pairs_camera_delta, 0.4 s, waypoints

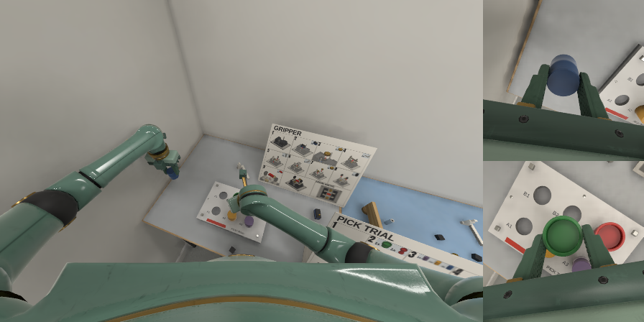R -9 152 638, -20 21 96, 90 -33 27, 48. L -302 45 696, -1 60 80, 100 7 -4, 37. Base. Head 0 53. Camera 737, 0 -60 -80

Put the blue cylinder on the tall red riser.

R: position x=-83 y=+38 z=+37 rotation rx=+0.7 ry=+0.0 rz=+0.3 grip=-11 | L: position x=+0 y=+0 z=+0 rotation rx=-0.3 ry=+0.1 rz=-0.1 grip=-11 | base forward=+0 left=+0 turn_left=+0.0 | head pan=+0.1 tilt=+0.0
